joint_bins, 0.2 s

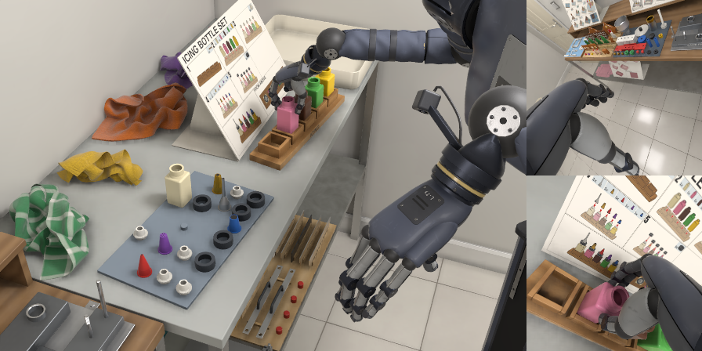R joints -47 25 52 106 32 -54 28, 180 -645 108, -1 0 -100, 55 -84 0, 38, tips 15 19 124, 24 72 125, 7 73 125, -10 43 56, -22 42 51. L joints 79 53 -58 124 63 -97 61, 498 201 437, 0 0 -100, -100 0 0, 96, tips 15 12 123, 21 -106 124, 4 -106 125, -13 -107 122, -28 -104 102. Torso joints 888. Camera 856 610 997, -34 -71 -62, -90 44 0

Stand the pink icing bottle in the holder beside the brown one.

130 127 125 124 126 132 127 62 128 128 128 128 128 128 128 128 128 128 128 128 128 128 128 128 128 128 128 128 128 128 255 128 128 128 128 128 128 128 128 128 128 128 128 128 128 128 128
